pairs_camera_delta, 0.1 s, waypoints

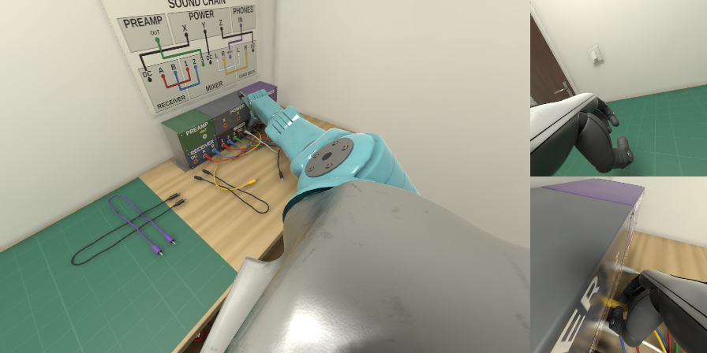R -63 -208 910, -52 50 69, 68 -24 69, 0, tips 17 40 105, 18 60 107, 6 45 62. L -503 377 180, -25 34 91, 96 24 17, 12, tips 17 -28 107, 17 -66 108, 6 -44 74. Base. Head -68 45. Camera 513, 0 -71 -71

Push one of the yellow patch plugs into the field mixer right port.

R: position x=-8 y=-3 z=+1 rotation rx=-0.1 ry=-0.6 rz=+0.2 thumb thumb_x=+6 thumb_y=+24 thumb_z=-20 index index_x=+6 index_y=-24 index_z=-18 middle middle_x=+0 middle_y=+0 middle_z=+0 | L: position x=+0 y=-1 z=+1 rotation rx=-0.3 ry=+0.4 rz=+0.5 grip=-1 thumb thumb_x=-1 thumb_y=+1 thumb_z=+0 index index_x=+0 index_y=+0 index_z=+0 middle middle_x=+0 middle_y=+0 middle_z=+0 | base forward=+0 left=+1 turn_left=+0.0 | head pan=+0.7 tilt=+0.0
